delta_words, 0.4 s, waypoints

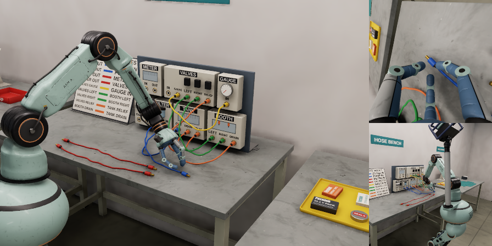R -12 702 1435, 49 74 -47, -54 68 50, 26, tips 0 -21 146, 18 10 147, -18 10 146. Base. Camera 748, 0 35 94, 100 -1 0

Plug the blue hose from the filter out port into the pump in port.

R right 18 down 18 near 15 tipnear 6 cw 1 tipright 6 open 1t500500500i500500500m500500500 B500500500
